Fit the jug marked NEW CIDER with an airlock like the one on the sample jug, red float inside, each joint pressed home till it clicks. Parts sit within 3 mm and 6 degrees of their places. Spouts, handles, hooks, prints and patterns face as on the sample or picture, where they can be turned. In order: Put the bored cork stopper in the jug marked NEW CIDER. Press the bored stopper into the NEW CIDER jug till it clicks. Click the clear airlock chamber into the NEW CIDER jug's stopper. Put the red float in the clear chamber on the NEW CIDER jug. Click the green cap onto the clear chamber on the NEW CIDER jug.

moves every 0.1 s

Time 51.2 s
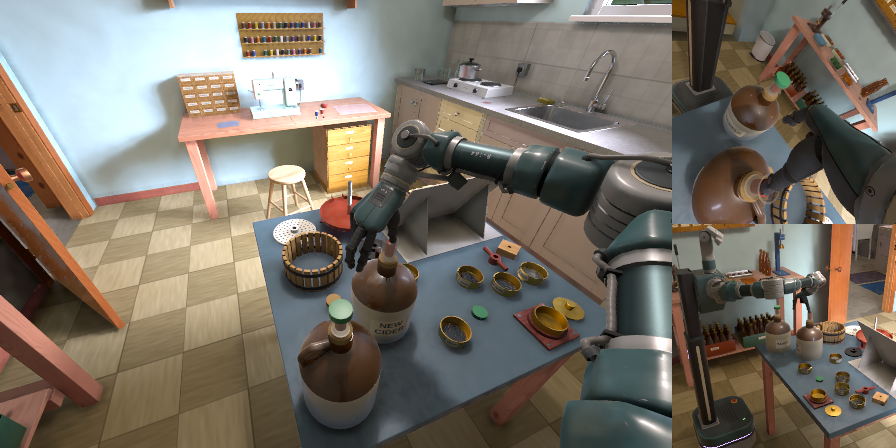C537 R521597355500600500427500431096t516487623i524602626m506606626r490541566l479539560e586541312

R498499499
R498496499
R498492499
R499489498e498494500
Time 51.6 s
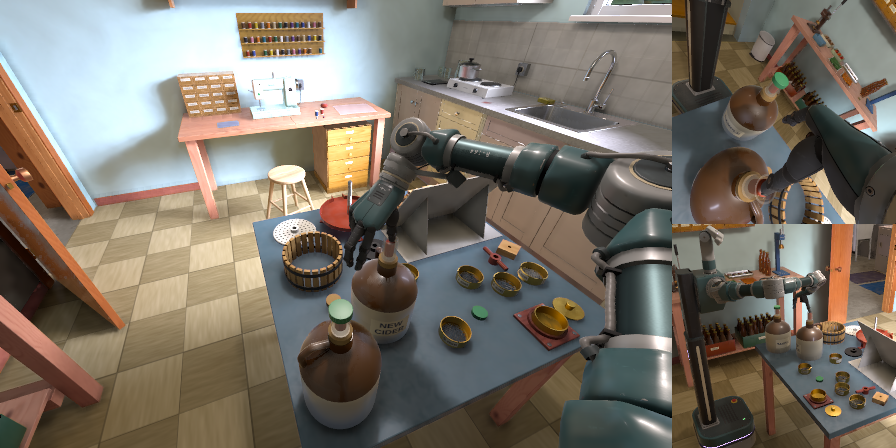C537 R520596356500600500427500431096t516487623i524602626m506606626r490541566l479539560e586540312

R500487498
R499487498
R499488499
R499493499
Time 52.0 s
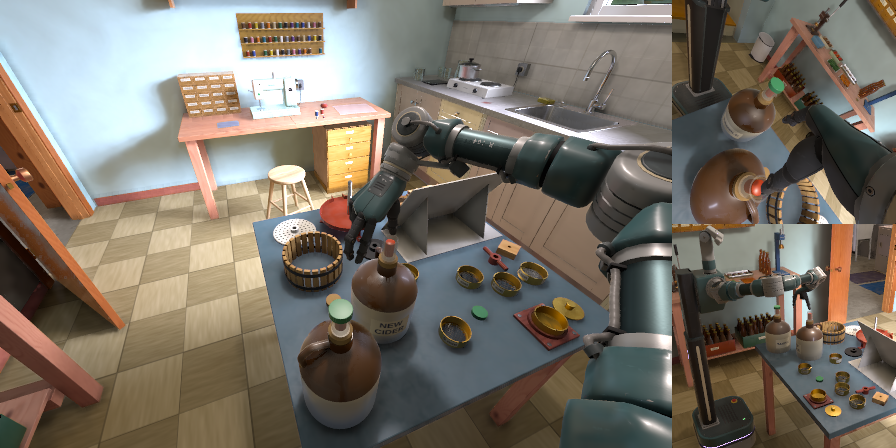C537 R520591356500600500427500431096t516487623i524602626m506606626r490541566l479539560e586538312

hold
hold
R502496498t500503501i500500499m500497500
R505492498t499508502i500494500m500492500
